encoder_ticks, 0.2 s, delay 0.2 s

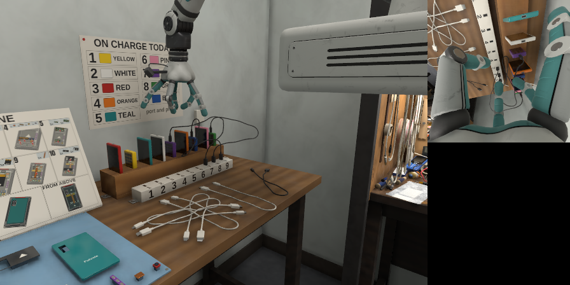R joints 4 42 93 -2 40 62, 666 -45 249, 10 -3 -99, 43 -90 7, 44, tips 0 -37 139, 105 -34 135, 21 29 139, -10 14 134, -99 -32 140. Torso joints 851. Base. Camera -32 560 354, 65 -72 -23, -74 -67 -1
2091,2521,3104,2024,2501,2757,44,0,-37,139,105,-34,135,21,29,139,-10,14,134,-99,-32,140,851,0,0,2048

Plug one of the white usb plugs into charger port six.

2094,2434,3320,2036,2397,2918,28,0,-26,132,112,-37,129,12,16,133,-10,15,133,-113,-37,129,850,0,0,2048
